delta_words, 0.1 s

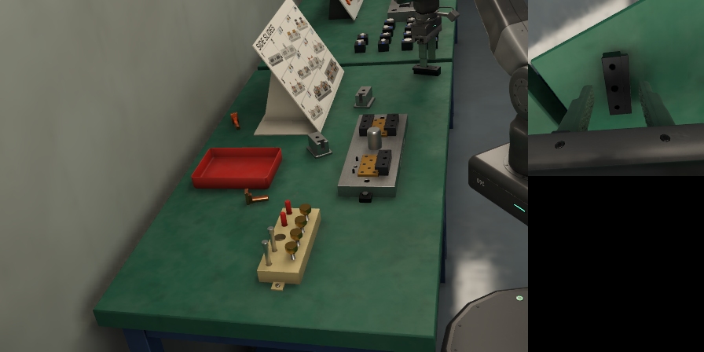R 385 781 1895, 0 100 0, -59 0 -81, 50. Base. Camera 830, -8 51 86, 99 15 0

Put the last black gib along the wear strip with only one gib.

R down 1 tipaway 0
